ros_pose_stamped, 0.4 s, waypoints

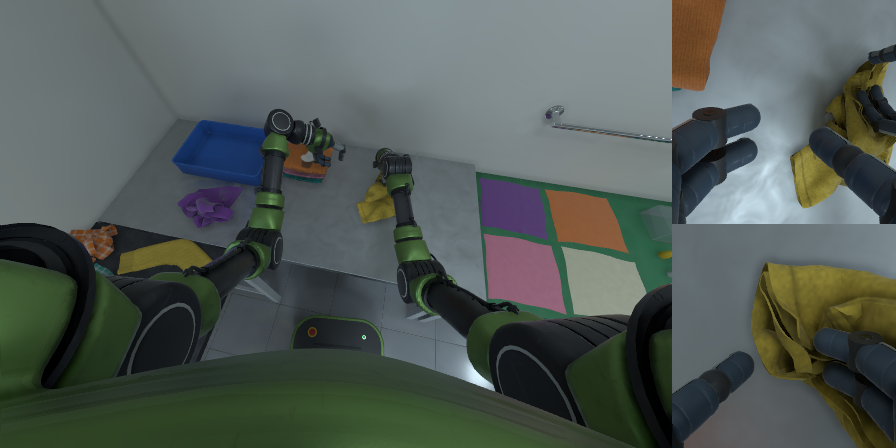R 737 -126 45, 34 -6 -94, -89 -34 -30, 38, tips 0 -27 145, 12 26 146, -12 31 146. L 684 66 162, 23 -38 -89, 4 -91 40, 30, tips 0 24 145, 12 -23 146, -12 -23 147. Base. Head 5 62. Camera 99 6 784, 46 4 -88, 9 -100 0
right_pose: {position: {x: 0.7374, y: -0.1261, z: 0.0450}, orientation: {x: -0.804, y: 0.567, z: -0.161, w: 0.076}}
right_gripper: {position: 0.0382}
right_thumb: {thumb_x: 0.0000, thumb_y: -0.0269, thumb_z: 0.1452}
right_index: {index_x: 0.0115, index_y: 0.0260, index_z: 0.1462}
right_middle: {middle_x: -0.0115, middle_y: 0.0308, middle_z: 0.1461}
left_pose: {position: {x: 0.6837, y: 0.0656, z: 0.1625}, orientation: {x: 0.972, y: 0.044, z: 0.110, w: 0.202}}
left_gripper: {position: 0.0298}
left_thumb: {thumb_x: 0.0000, thumb_y: 0.0240, thumb_z: 0.1454}
left_index: {index_x: 0.0115, index_y: -0.0225, index_z: 0.1464}
left_middle: {middle_x: -0.0115, middle_y: -0.0233, middle_z: 0.1466}
base: {forward: 0.0000, left: 0.0000, turn_left: 0.000}
head: {pan: 0.089, tilt: 1.083}

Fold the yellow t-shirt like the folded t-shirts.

right_pose: {position: {x: 0.7432, y: -0.1264, z: 0.0461}, orientation: {x: -0.804, y: 0.567, z: -0.161, w: 0.076}}
right_gripper: {position: 0.0364}
right_thumb: {thumb_x: 0.0000, thumb_y: -0.0276, thumb_z: 0.1456}
right_index: {index_x: 0.0115, index_y: 0.0253, index_z: 0.1462}
right_middle: {middle_x: -0.0115, middle_y: 0.0273, middle_z: 0.1467}
left_pose: {position: {x: 0.6837, y: 0.0655, z: 0.1625}, orientation: {x: 0.972, y: 0.044, z: 0.110, w: 0.202}}
left_gripper: {position: 0.0294}
left_thumb: {thumb_x: 0.0000, thumb_y: 0.0239, thumb_z: 0.1452}
left_index: {index_x: 0.0115, index_y: -0.0226, index_z: 0.1464}
left_middle: {middle_x: -0.0115, middle_y: -0.0226, middle_z: 0.1465}
base: {forward: -0.0001, left: 0.0000, turn_left: 0.000}
